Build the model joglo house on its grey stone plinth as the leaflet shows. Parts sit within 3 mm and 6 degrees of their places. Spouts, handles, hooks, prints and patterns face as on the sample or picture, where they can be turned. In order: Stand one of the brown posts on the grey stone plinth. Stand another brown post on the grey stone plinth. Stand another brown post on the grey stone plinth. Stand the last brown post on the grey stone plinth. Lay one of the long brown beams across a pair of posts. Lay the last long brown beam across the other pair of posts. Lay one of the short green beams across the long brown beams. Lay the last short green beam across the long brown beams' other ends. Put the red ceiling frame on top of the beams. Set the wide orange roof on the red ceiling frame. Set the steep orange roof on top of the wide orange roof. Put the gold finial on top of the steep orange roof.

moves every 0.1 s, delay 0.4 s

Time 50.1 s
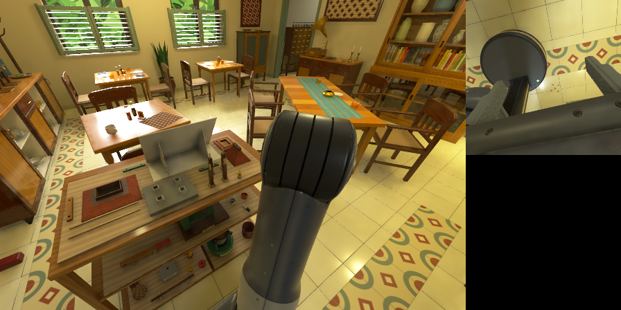C536 R558623364501600500581499559110e526534292

hold
B503499500
B511495498
B523489496
B534484495
B543480494
B550477492
B554475491
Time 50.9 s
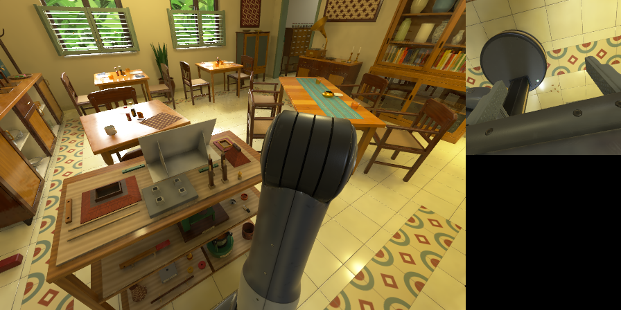C536 R558623364501600501581499559110e526534292

B556474491
B557474491
B554475492
B549477492
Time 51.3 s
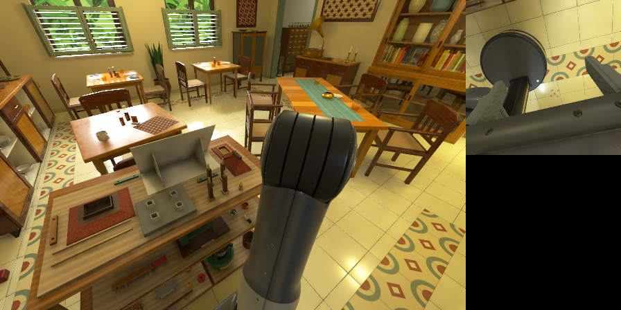C536 R558623364501600501581499559110e527534289

B543480493
B534484495
B524489497
B513494498
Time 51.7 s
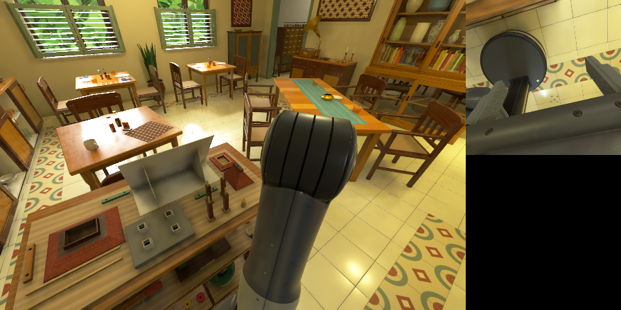C536 R558624364501600500581499559110e527534289

hold
R500499498
hold
hold
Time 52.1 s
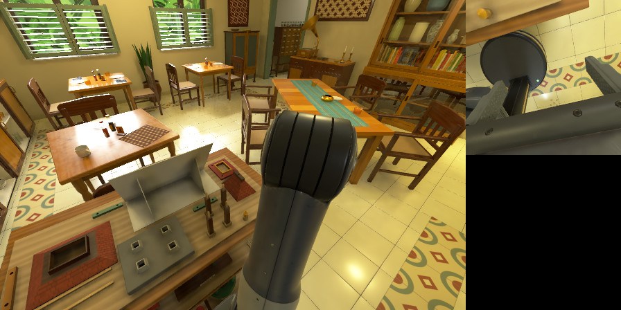C536 R558624364501600500581499559110e526534291

hold
R498498500500502500460
R495496501500504499460
R489493504499507498460
R484491505498512498460
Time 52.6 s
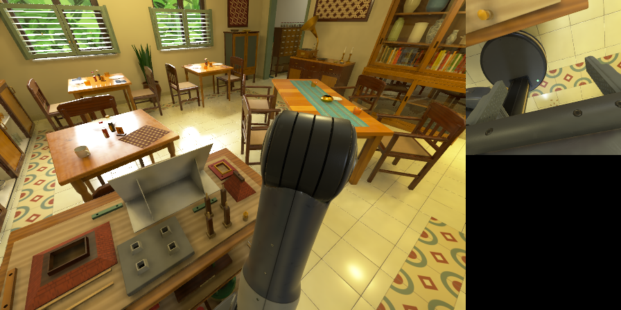C536 R558623364501600500581499559110e526534292

R482489506498516498460
R481487506497518498464
R481488506497518497500
R482489506497518497500
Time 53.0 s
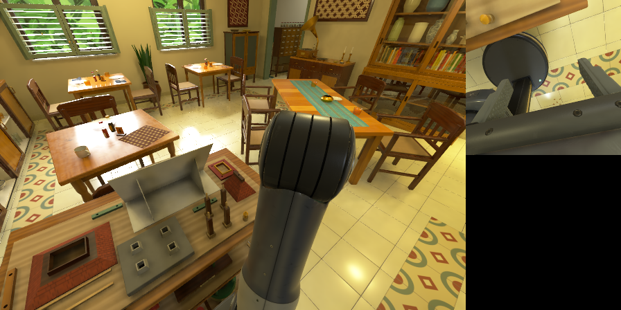C536 R556622365502600500584499554089e525534292

R483489505497518498500
R483490504496518499500
R484490504496519499500
R485490504496519499500
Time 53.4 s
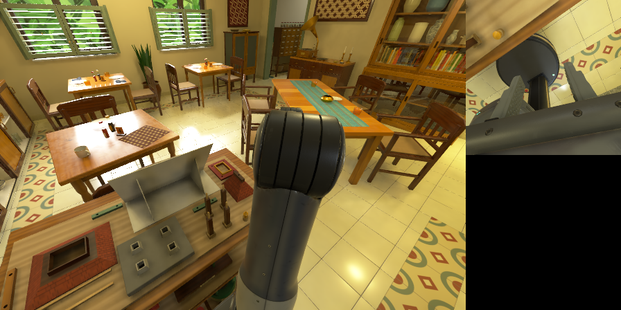C536 R547617368505600495595497530053e523534293

R484491504496518499500
R484491504496518499500
R484491504496518499500
R485491504497518500500
